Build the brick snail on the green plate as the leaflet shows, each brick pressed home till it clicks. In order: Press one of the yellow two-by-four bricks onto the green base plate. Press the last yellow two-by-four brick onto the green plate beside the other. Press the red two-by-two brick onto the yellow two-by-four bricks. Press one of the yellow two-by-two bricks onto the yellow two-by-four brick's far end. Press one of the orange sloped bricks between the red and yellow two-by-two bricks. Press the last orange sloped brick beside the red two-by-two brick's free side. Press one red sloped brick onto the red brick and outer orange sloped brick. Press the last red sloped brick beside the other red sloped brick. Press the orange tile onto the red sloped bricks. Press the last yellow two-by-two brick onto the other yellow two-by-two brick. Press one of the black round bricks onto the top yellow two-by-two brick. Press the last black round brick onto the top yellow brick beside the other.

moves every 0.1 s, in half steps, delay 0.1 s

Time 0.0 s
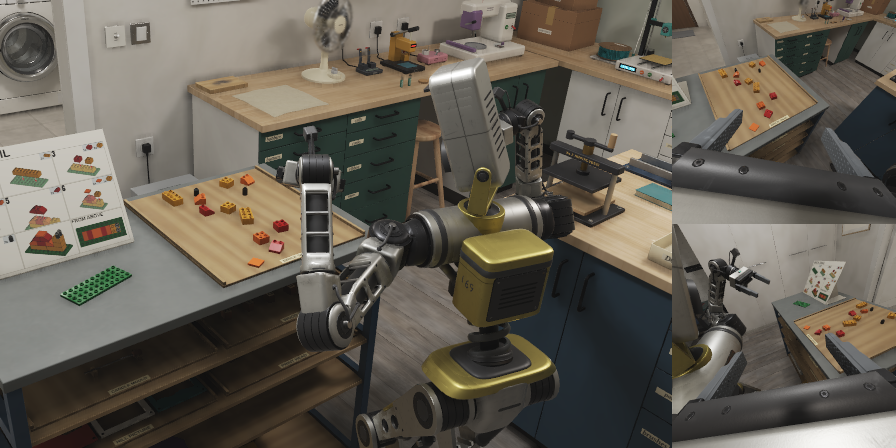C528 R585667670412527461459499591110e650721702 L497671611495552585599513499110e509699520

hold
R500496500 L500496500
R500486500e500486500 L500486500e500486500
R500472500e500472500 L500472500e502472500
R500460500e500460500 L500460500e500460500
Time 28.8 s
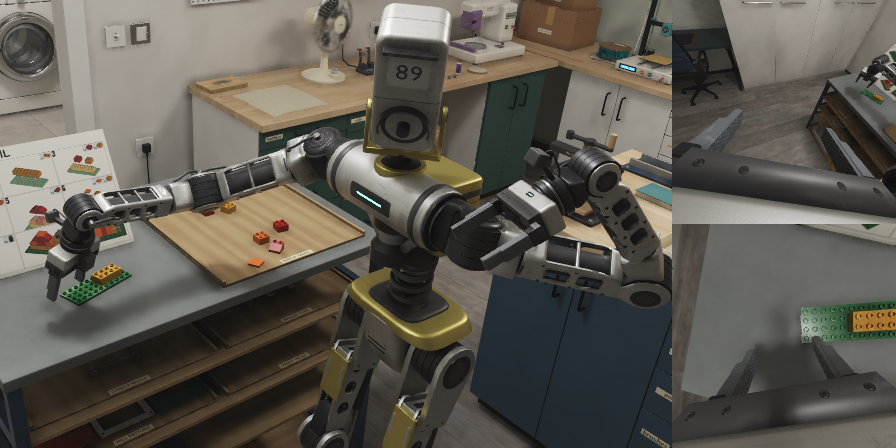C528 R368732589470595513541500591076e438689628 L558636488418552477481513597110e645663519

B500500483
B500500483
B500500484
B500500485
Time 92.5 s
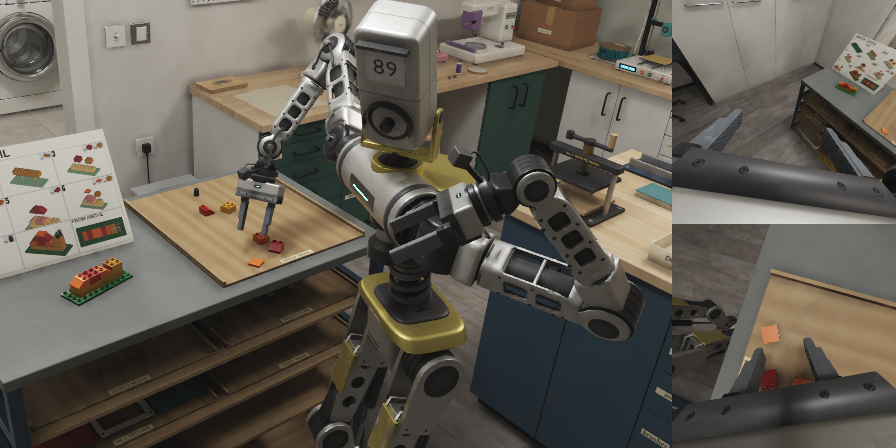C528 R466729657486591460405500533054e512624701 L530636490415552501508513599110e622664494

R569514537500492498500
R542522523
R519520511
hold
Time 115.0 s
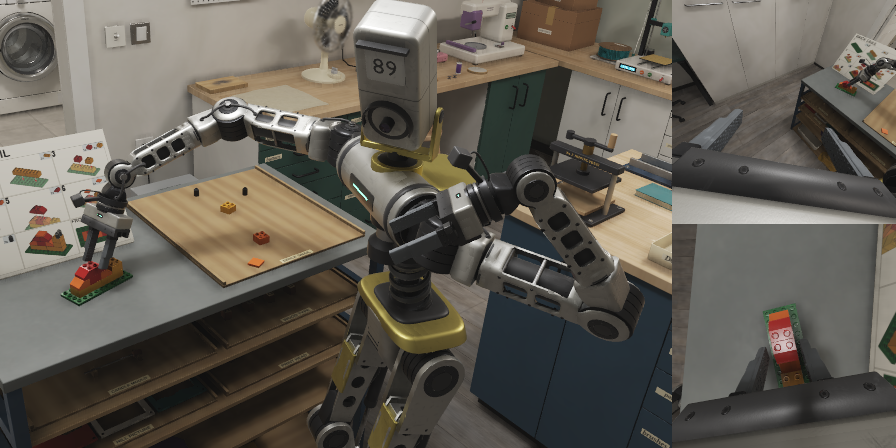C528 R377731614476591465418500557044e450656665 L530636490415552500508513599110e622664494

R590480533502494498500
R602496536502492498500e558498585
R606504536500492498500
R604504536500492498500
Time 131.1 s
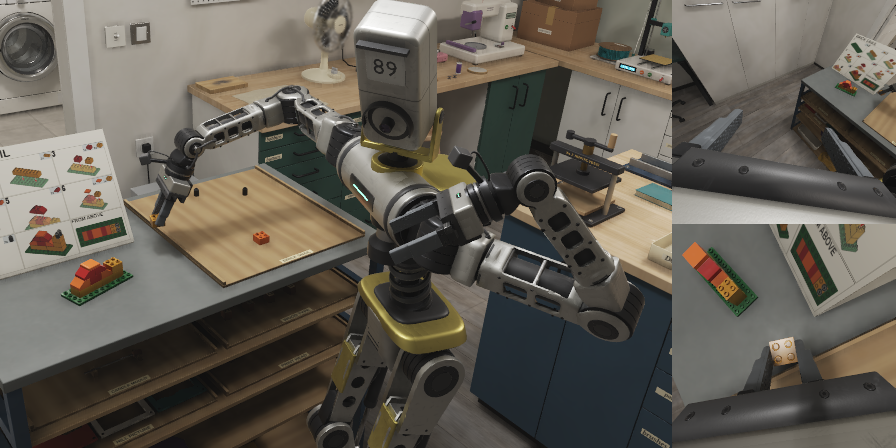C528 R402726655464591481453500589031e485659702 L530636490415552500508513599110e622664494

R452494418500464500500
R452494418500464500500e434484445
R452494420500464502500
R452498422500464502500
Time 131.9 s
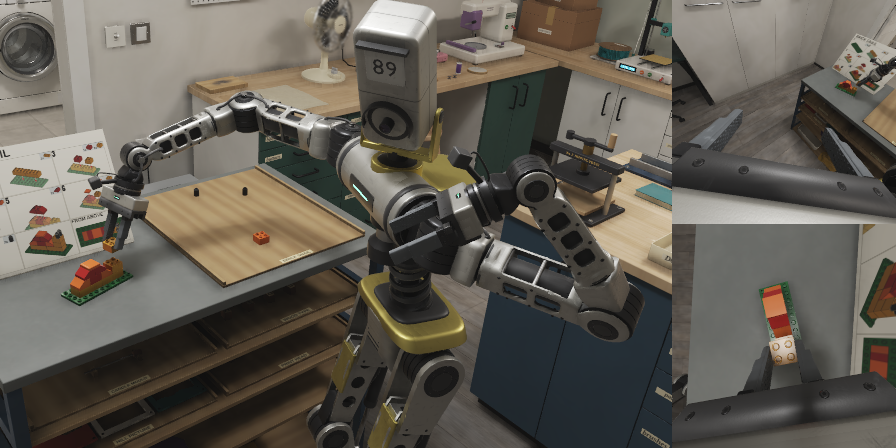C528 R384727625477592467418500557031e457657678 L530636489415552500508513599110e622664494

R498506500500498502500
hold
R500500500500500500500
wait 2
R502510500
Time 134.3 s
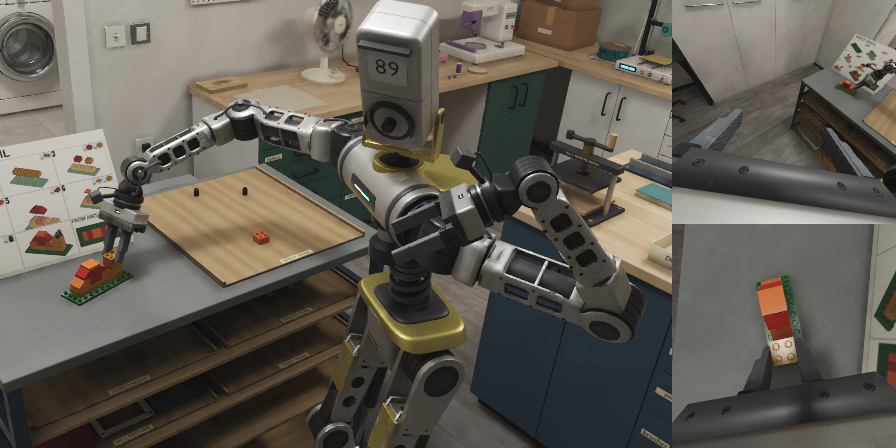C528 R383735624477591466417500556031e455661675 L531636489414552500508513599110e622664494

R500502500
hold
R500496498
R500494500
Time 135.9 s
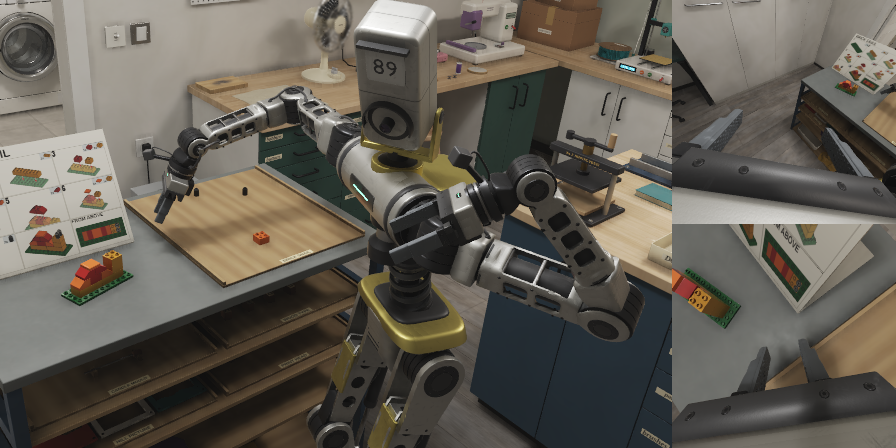C528 R404726665459591492481500598041e487660703 L530636490415552501508513599110e622664494

R555504602500554500500e578522524
R557506603500554500500e573520517
R556506604500556500500e571516513
R556506604500556500500e562518507
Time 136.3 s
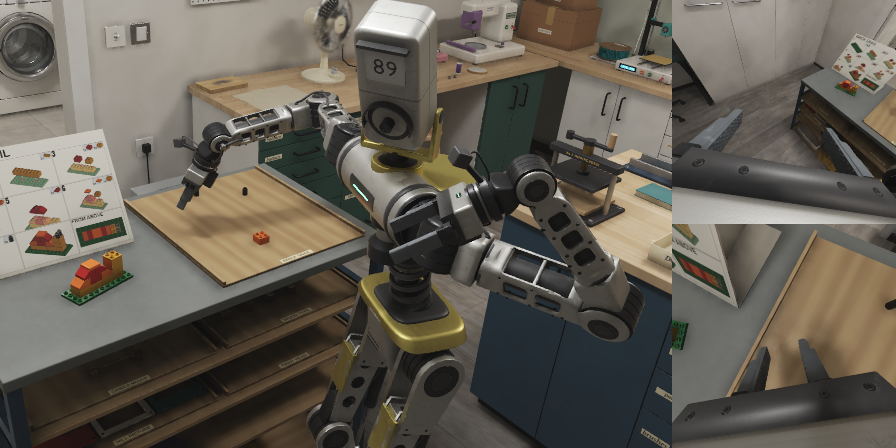C528 R417727688458590509522500598041e504664708 L530636490415552501508513599110e622664494

R557504603500554500500e560516504
R559504603502554500497e552510502
R560504605502556498497e546512499
R559504603500556500500
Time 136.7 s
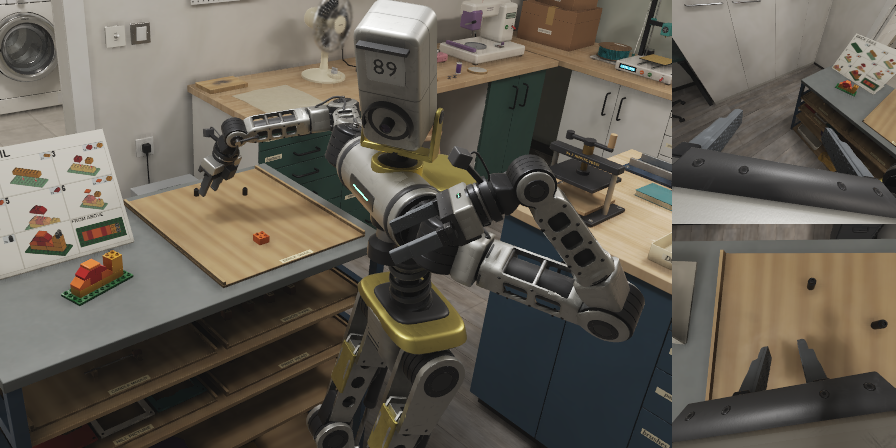C528 R429727710465590525559500580038e517667709 L530636490415552500508513599110e622664494

R559506601500556500500
R559506601502554500500
R559506599502554500500e520508498
R555512592502550500500e508508499
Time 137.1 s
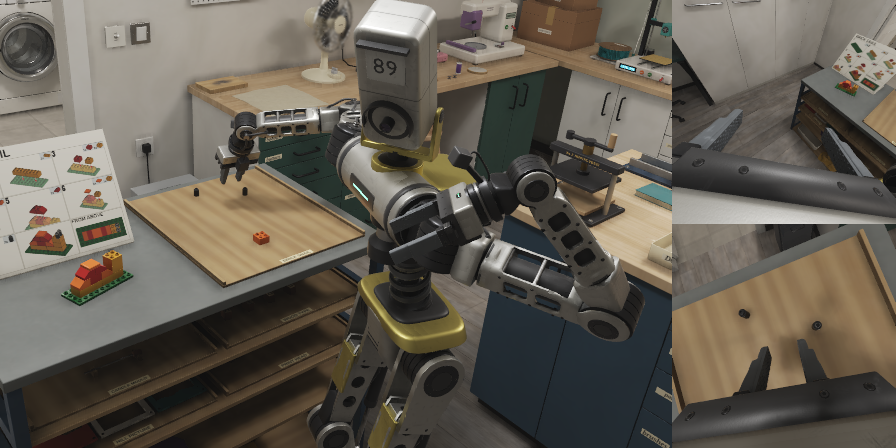C528 R442729732478590537587500549038e525668709 L530636490415552500508513599110e622664494

R537520565500538500500e498504500
R521524536500526498500e494504500
R509516513
hold
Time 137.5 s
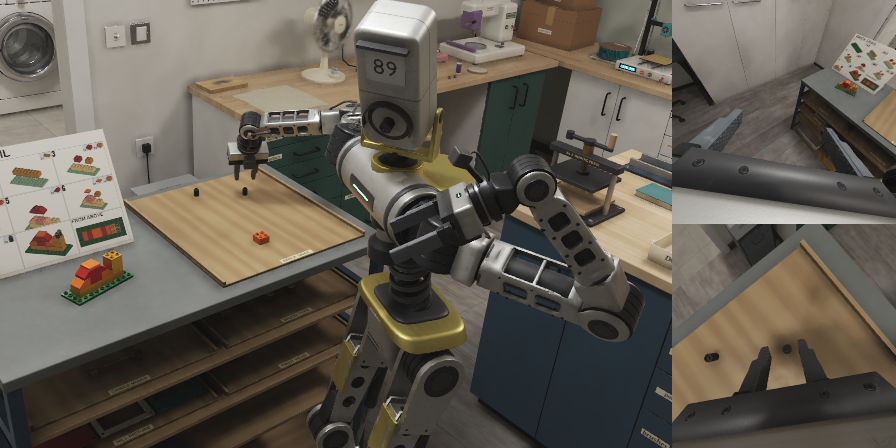C528 R449733744489590542597500525038e525670709 L530636490415552501508513599110e622664494

R500500500502500500500
hold
hold
R498510498
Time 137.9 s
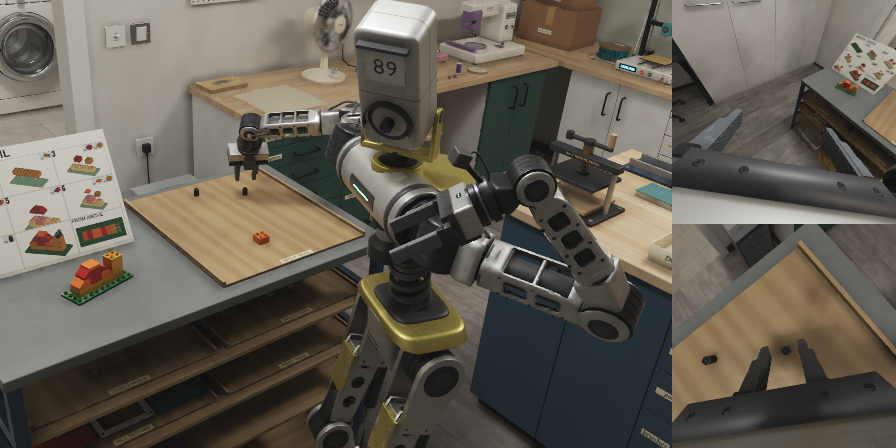C528 R450733744489590542597500525038e525670709 L530636490415552501508513599110e622664494

R498522498
R500536500
R500546500
R500540500
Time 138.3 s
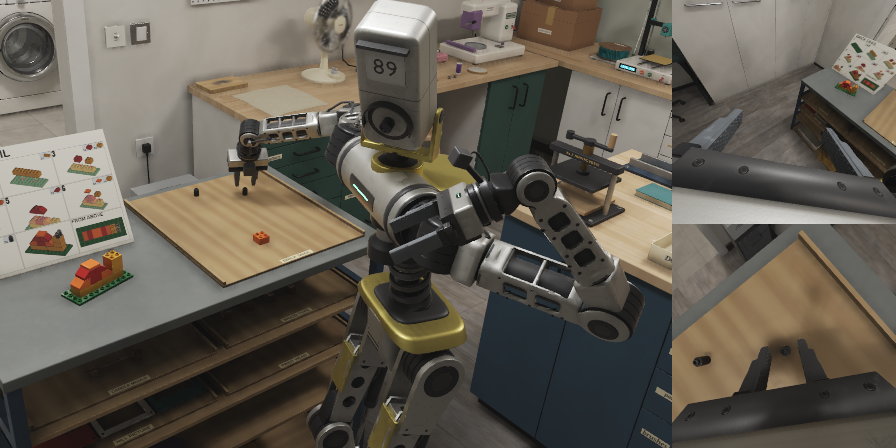C528 R450739744489590542597500525038e524670709 L530636490415552500508513599110e622664494

R500526500
R500512500
hold
hold
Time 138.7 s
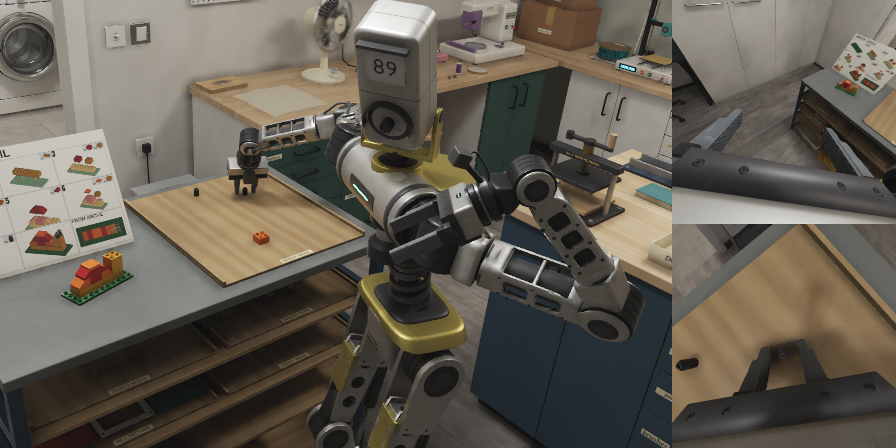C528 R449744744489590542597500525038e522670709 L530636490415552500508513599110e622664494

R500500500500500500462
hold
hold
hold
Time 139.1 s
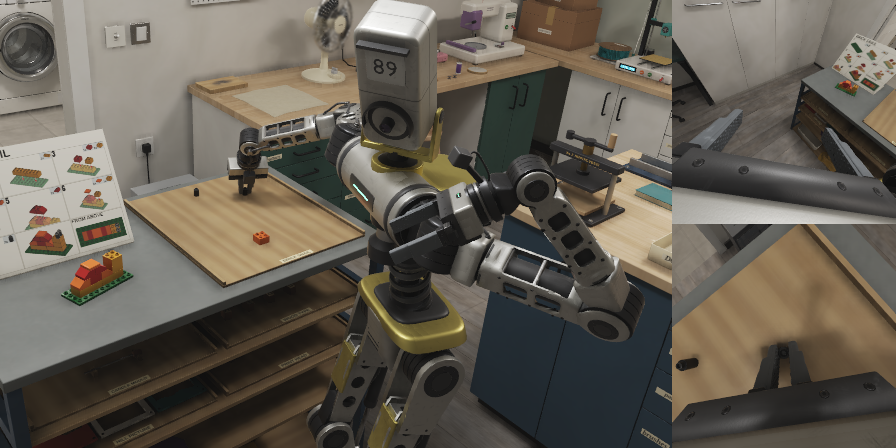C528 R449744744489590542597500525014e522670709 L530636490415552500508513599110e622664494

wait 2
R500484500e508506499
R498464498
R493444487500496500500
R486436475500490500500
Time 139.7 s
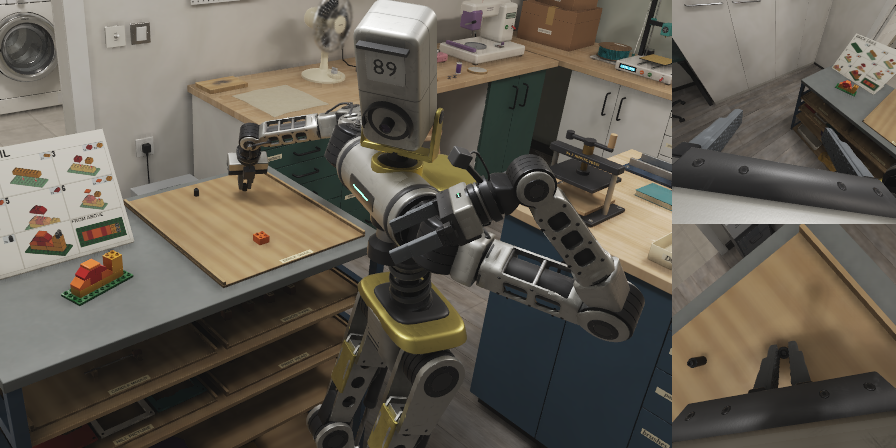C528 R449738744489590542597500526014e524671709 L530636490415552500508513599110e622664494

R472446448500486500500
R458466421500484500500e478494502
R449482408500484500500e466500501
R447490404498484500500
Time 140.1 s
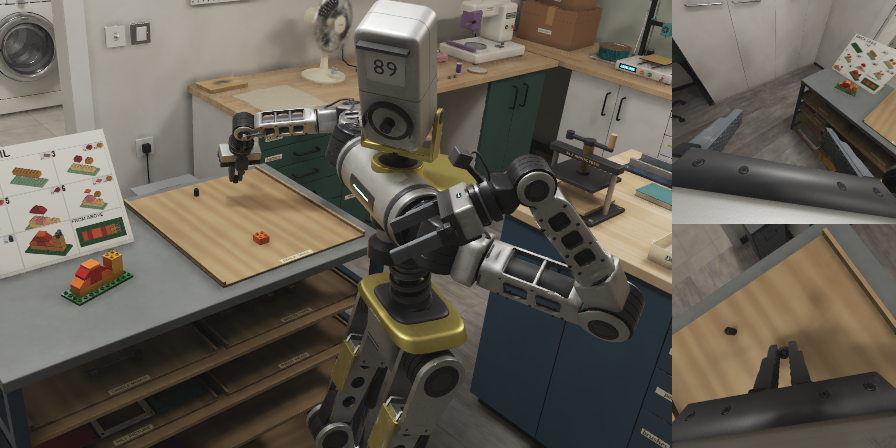C528 R442728731484590541593500536014e523668709 L530636490415552500508513599110e622664494

R449492404498484500500
R449496404500484500500
R449496404500484500500
R449494404500484500500
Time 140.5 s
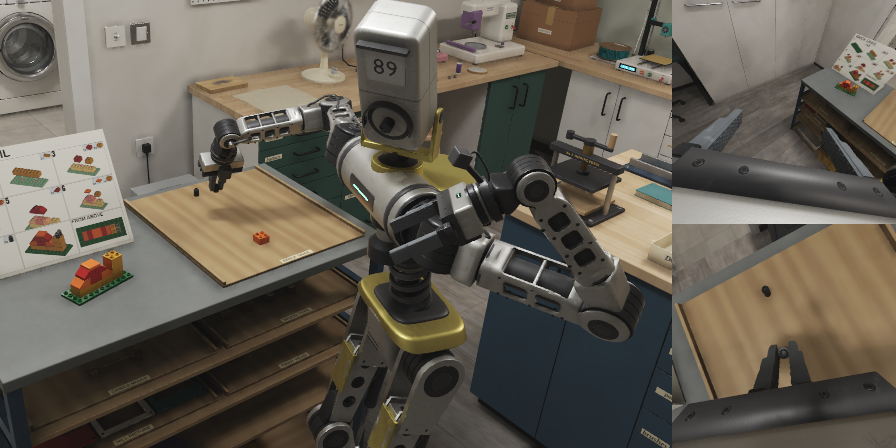C528 R431727710480590539589500547014e512666709 L530636490415552500508513599110e622664494

R449494404498484500500
R449494402498484500500
R449492404500482500500
R449492404500482500500
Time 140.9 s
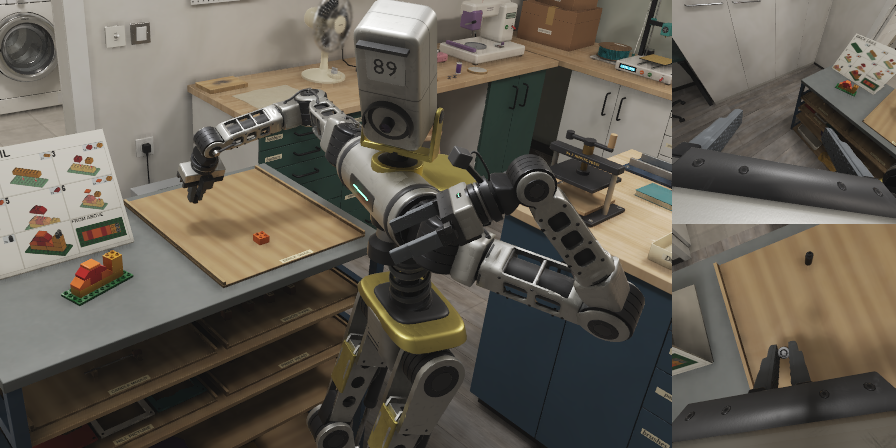C528 R420725689475590536582500557014e496662706 L530636490415552500508513599110e622664494

R447492404500484500500
R449494404500484500500
R449494404500484500500e424476448
R449494404498484500500e428472444
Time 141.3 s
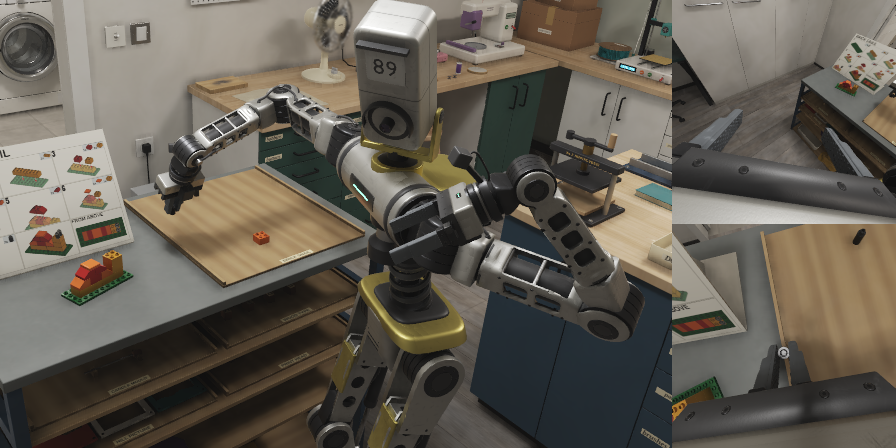C528 R409724668471590533575499567014e479658698 L530636490415552500508513599110e622664494

R447492404498484502500
R449492404500484502500
R449492402500484500500
R451494404500484500500
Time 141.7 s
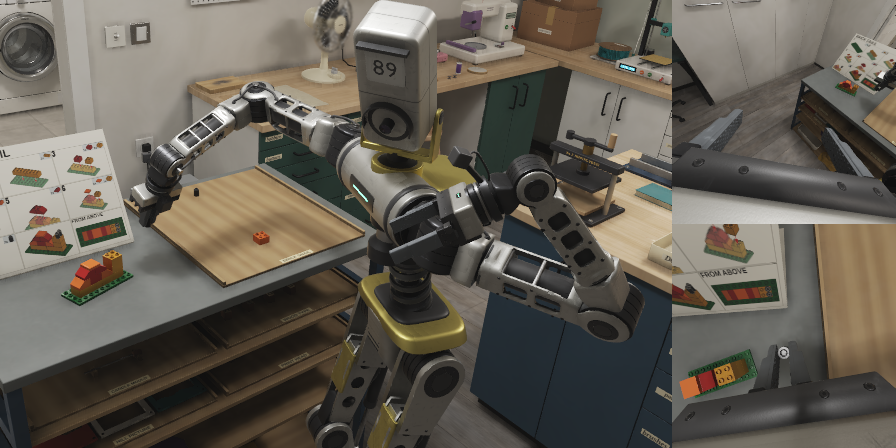C528 R397723647467590529566500575014e463653685 L530636490415552500508513599110e622664494

R451496406500484500500
R454502414500484500500
R467510437498488502500
R483516465
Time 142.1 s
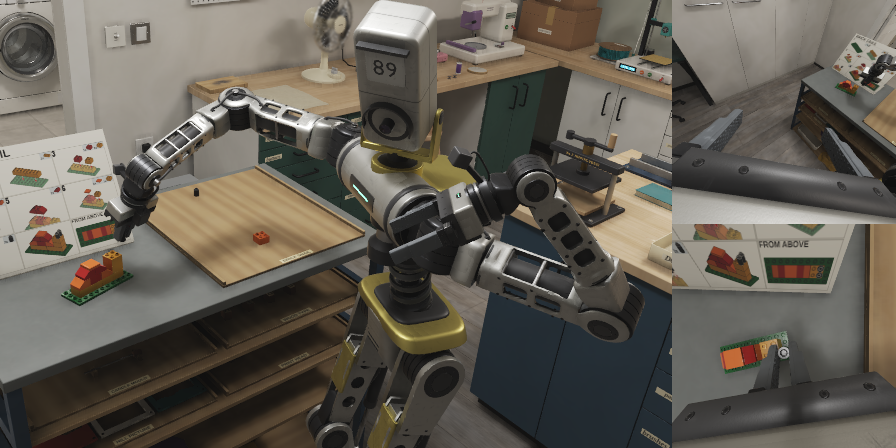C528 R387722628465590525557499582014e452652669 L530636490415552500508513599110e622664494

R493512487
R496504498500500500500
hold
hold
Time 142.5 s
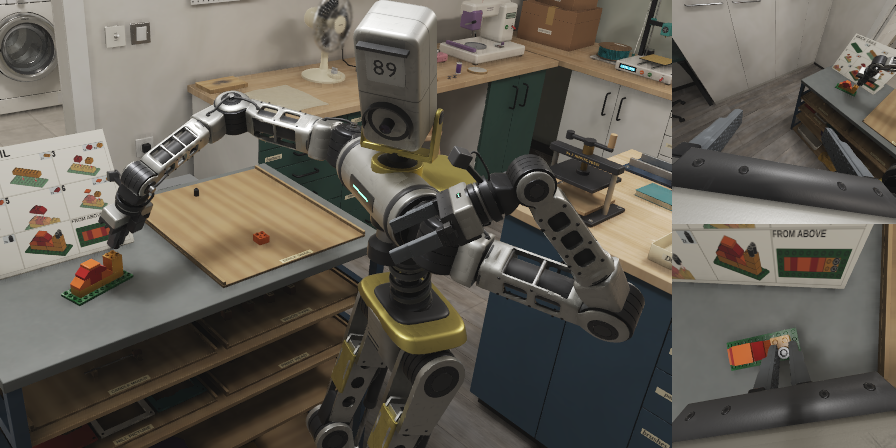C528 R386724625464590524556500583014e450654665 L530636490415552500508513599110e622664494

R502500500
hold
R500502500
R500508502
R500514502
R500516502
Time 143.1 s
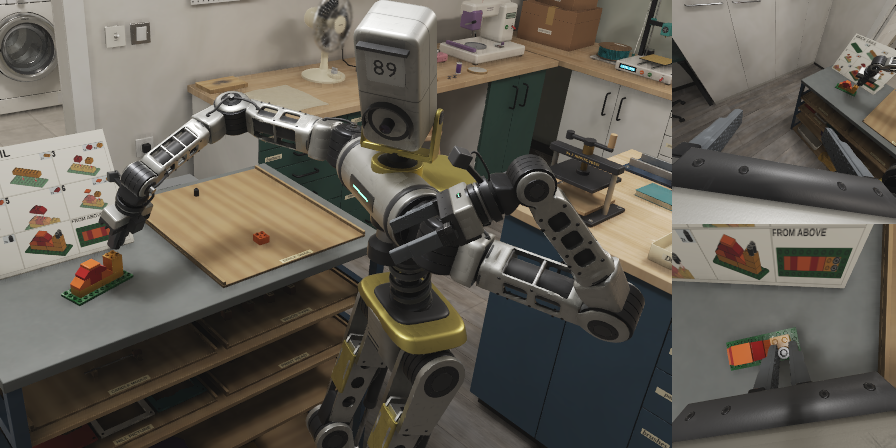C528 R386725625464590524556500583014e450654665 L530636490415552500508513599110e622664494

R500514500
R500508500
hold
hold
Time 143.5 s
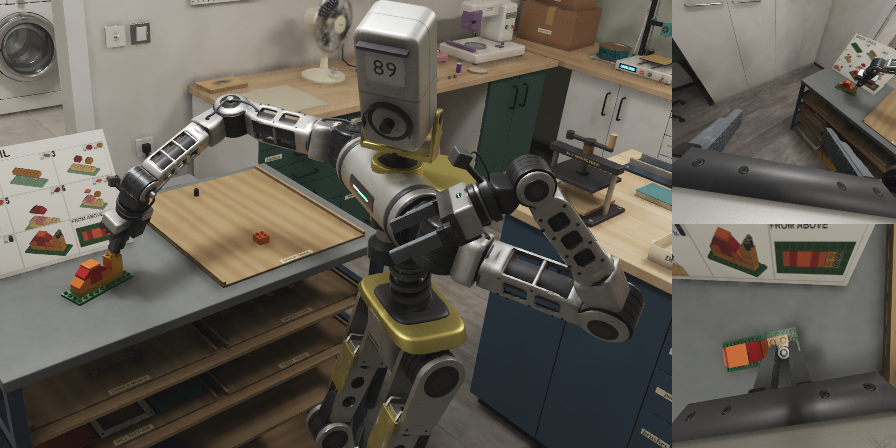C528 R386728626464590524556500583014e450655664 L530636490415552500508513599110e622664494

R500502500502500500500
R500506500
R500510500
R500510502e498496496
R500512502
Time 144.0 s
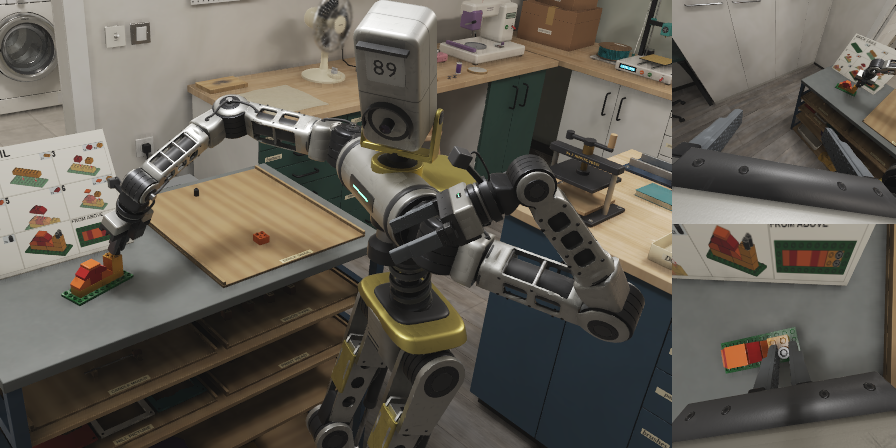C528 R386729626464590525556500583014e450656664 L530636490415552500508513599110e622664494

R500514502500500498500
R502512502
hold
hold
R500508502
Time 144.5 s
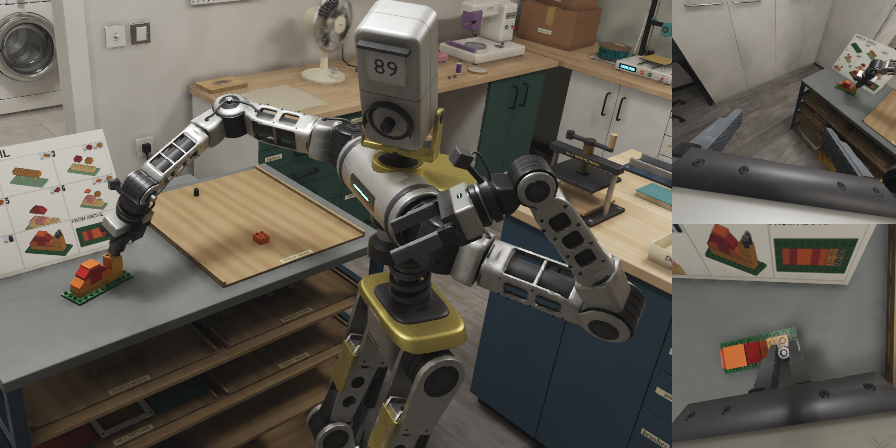C528 R386730626464590525556500583014e449655663 L530636490415552501508513599110e622664494

R500504500500500500513
R500502500
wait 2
R500498502
R500484502
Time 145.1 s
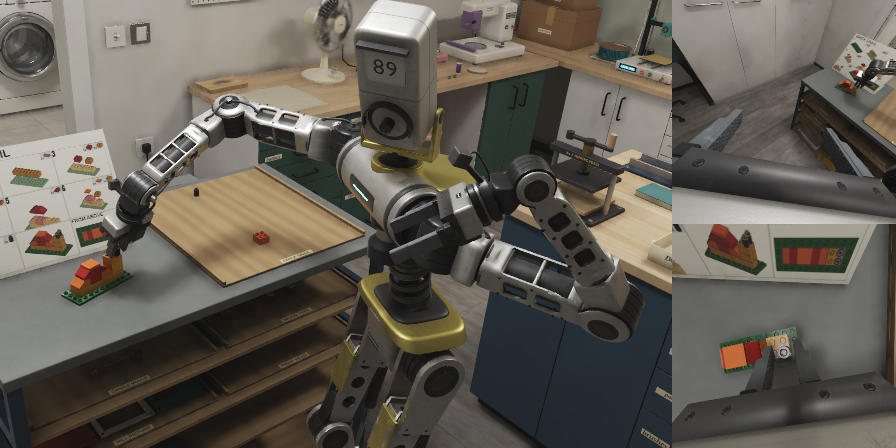C528 R386730626464590525556500583027e449655663 L530636490415552500508513599110e622664494

R501470508
R509462535
R517466565500500500503
R521480590
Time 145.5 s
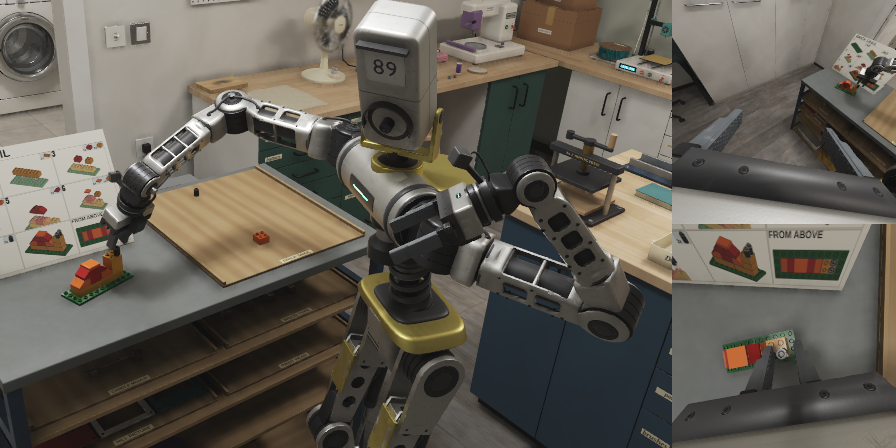C528 R387725629463590525556500583027e451653667 L530636489415552501508513599110e622664494

R525496600
R526506604
R524506604502500500500
R524506606
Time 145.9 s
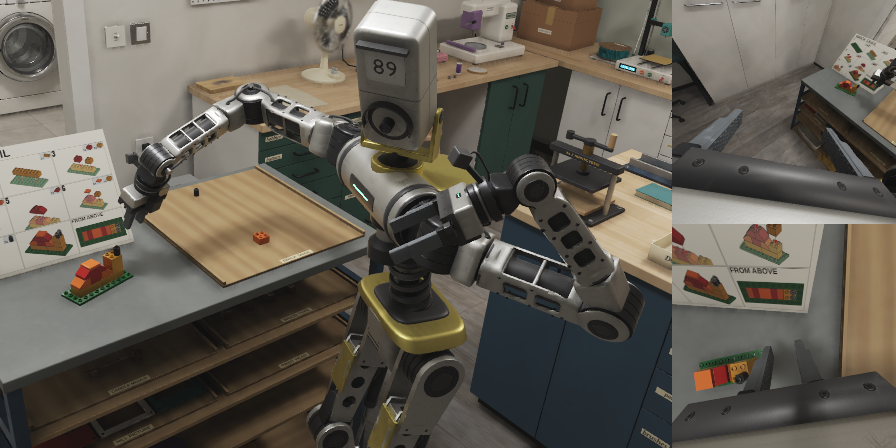C528 R392722649463590525556500583030e462653684 L530636490415552501508513599110e622664494

R526508606502502500503
R526508604
R524506604
R524506604500500502500
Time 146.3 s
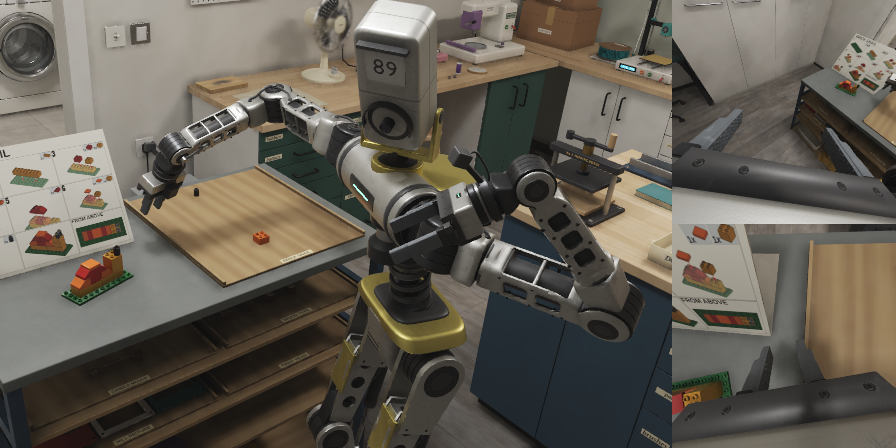C528 R397724672463589526557499582033e476657696 L530636490415552501508513599110e622664494

R526508604
R526508604
R526506604502502500503
R526506604e551516516
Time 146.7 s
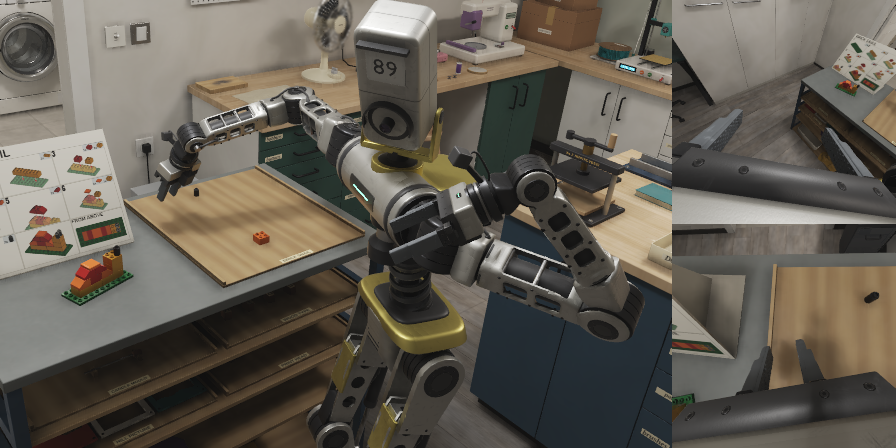C528 R403725695463589526557500582033e490660704 L530636490415552501508513599110e622664494

R524506604e547518514
R524506604
R526508602
R525512600
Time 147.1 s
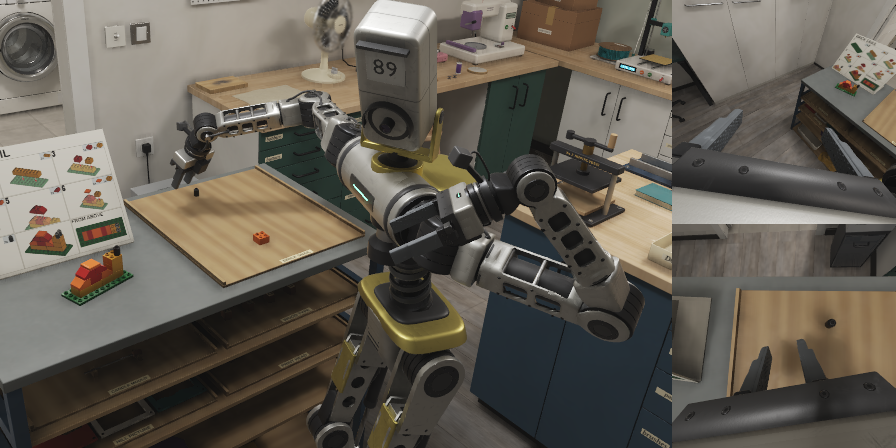C528 R409727717463589527557499582036e499663707 L530636490415552501508513599110e622664494

R523516592502502502500
R515520563
R507522535
R501514512
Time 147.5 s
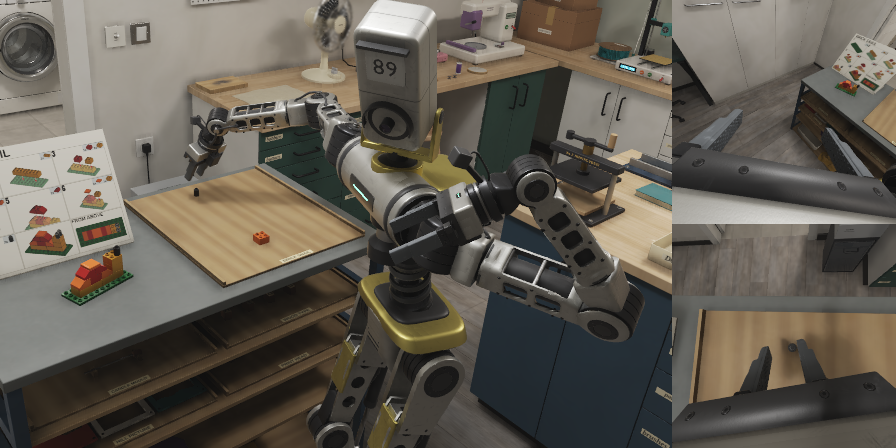C528 R413730736462588527558500581036e503664708 L530636490415552501508513599110e622664494

hold
R502500500
hold
R500502500
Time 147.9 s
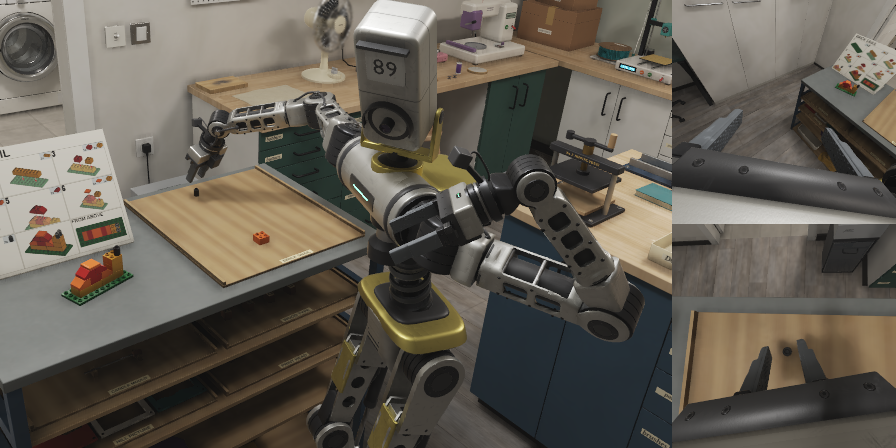C528 R414732738462588528558499582036e502664708 L530636490415552500508513599110e622664494

R500512498
R500522498
R500536500
R500548500
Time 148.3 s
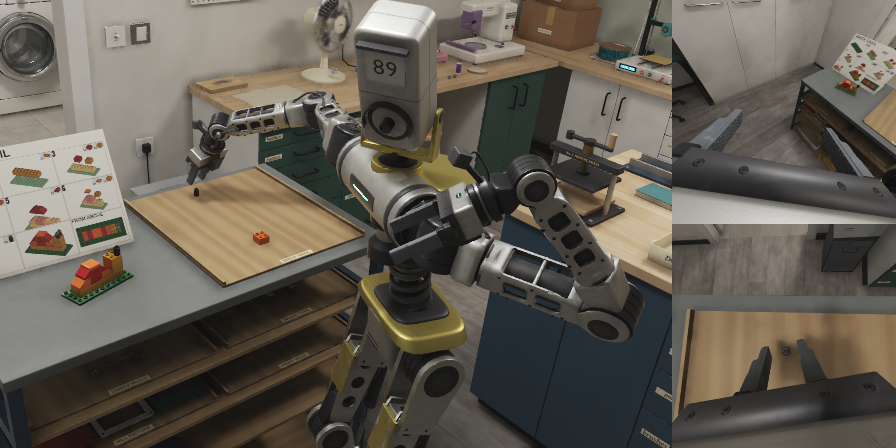C528 R414734738462588528558499581036e502664708 L530636490415552500508513599110e622664494

R502542500
R502526500
R500512498
hold
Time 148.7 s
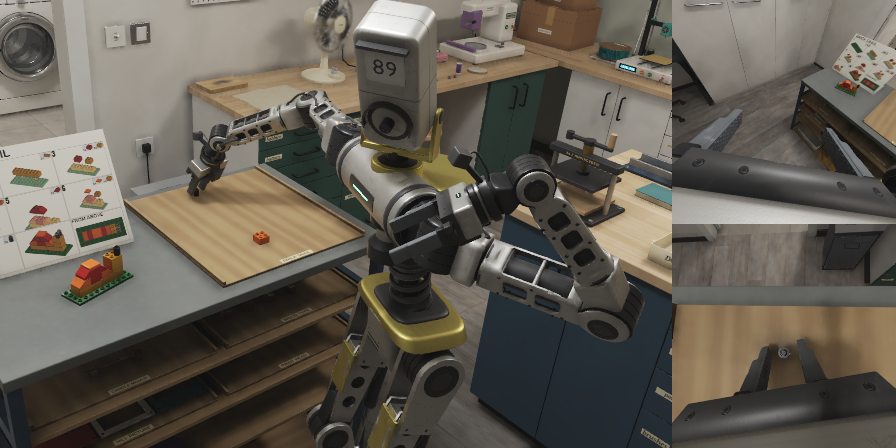C528 R414743738462588528558499581036e498663707 L530636490415552500508513599110e622664494

hold
R502500502500500500464
hold
hold
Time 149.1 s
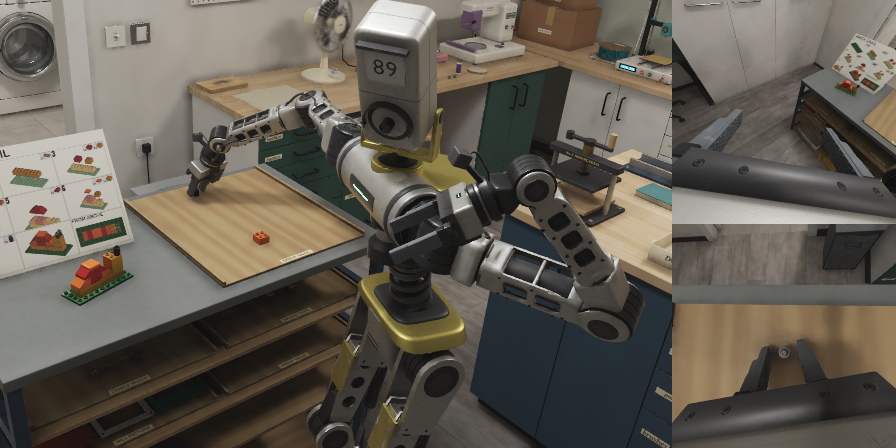C528 R414743737462588528558499581028e498663707 L530636490415552500508513599110e622664494

hold
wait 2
R500484500
R500466498
R496444494498500500500
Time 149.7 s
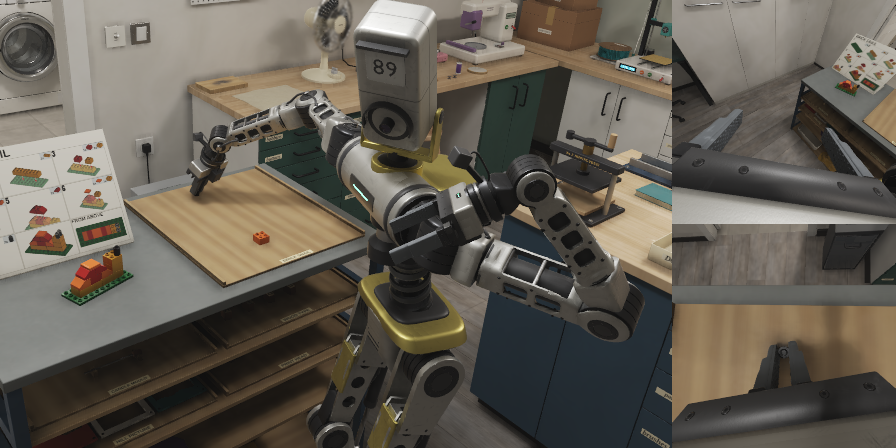C528 R414742738462588528558499581014e498663707 L530636490415552500508513599110e622664494

R495428486
R489434459
R481452430
R473472410500498500500
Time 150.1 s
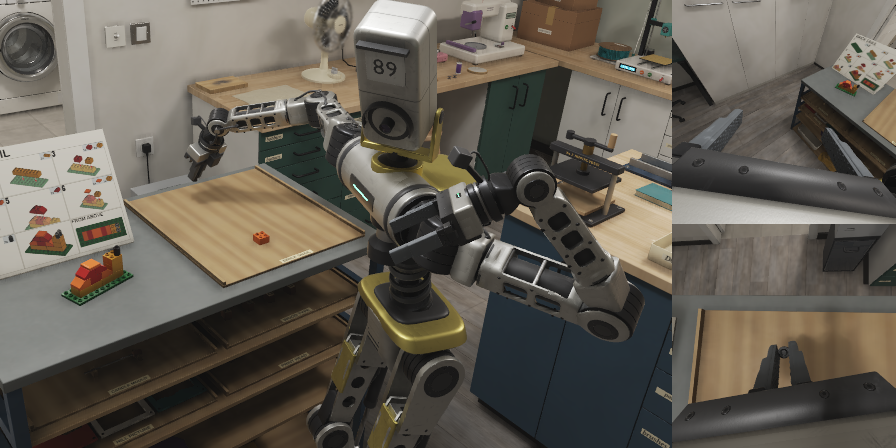C528 R413729733462589527558500581014e503663708 L530636490415552500508513599110e622664494

R471488402
R471494400
R469494399
R471494400
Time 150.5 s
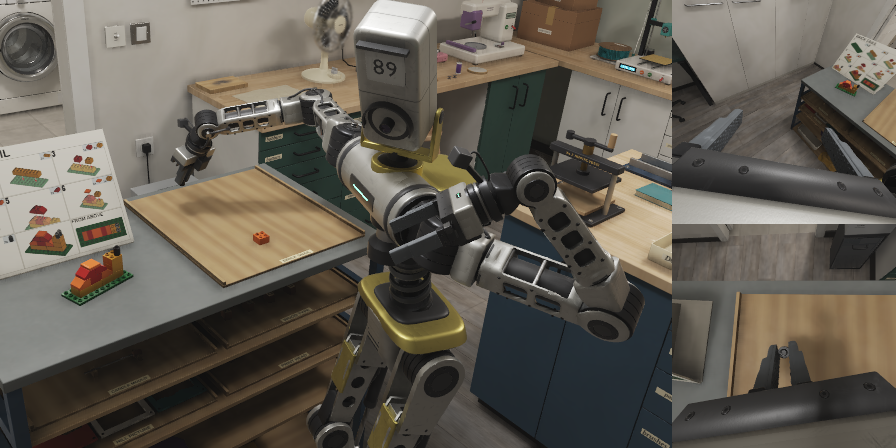C528 R407724713462588527557500582014e498661707 L530636490415552500508513599110e622664494

R471496400
R471496400500498500500
R471494400
R471494400
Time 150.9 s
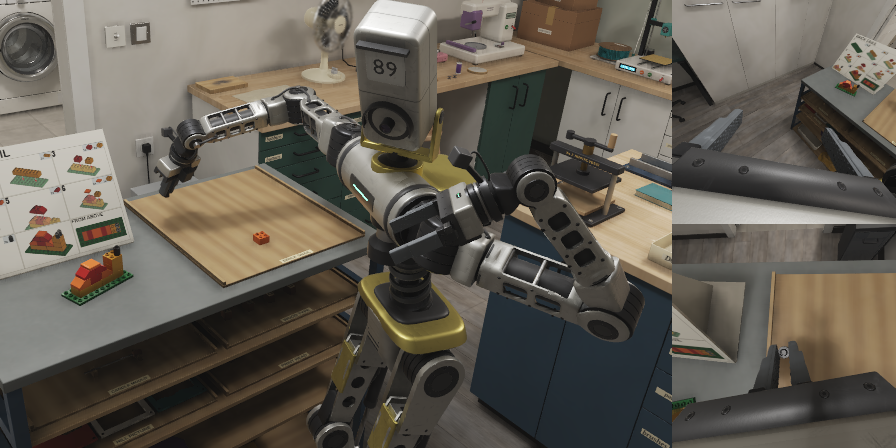C528 R401723691462588527557500582014e487660703 L530636490415552500508513599110e622664494

R472494398e435484459 Le500498500
R471494400
R469492399
R471496400
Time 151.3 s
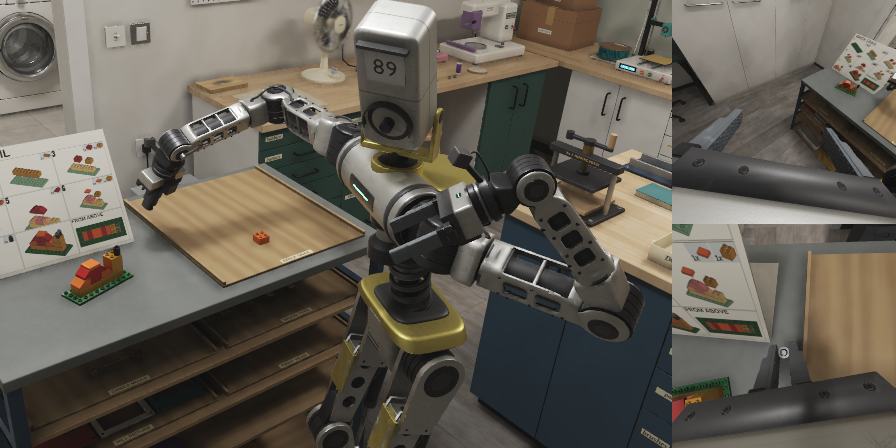C528 R394722670461588527557500582014e473657695 L530636490415552500508513599110e622664494

R471494400500498500500
R471494400
R471494400e445488428
R473498404
